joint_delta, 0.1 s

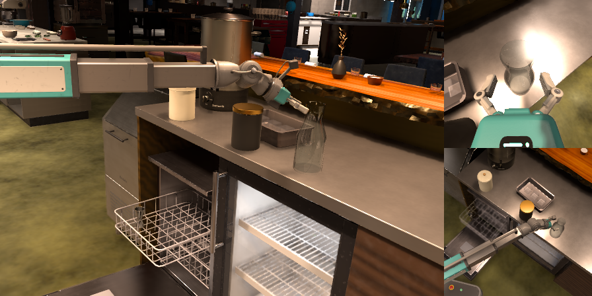R joints 46 161 150 -23 -31 -154, 690 -714 1005, 45 -76 -47, -86 -52 1, 69. Torso joints 771. Camera -474 -1012 1298, 85 40 -34, 45 -89 5

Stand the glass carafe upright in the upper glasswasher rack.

R505515515536466466500 T498
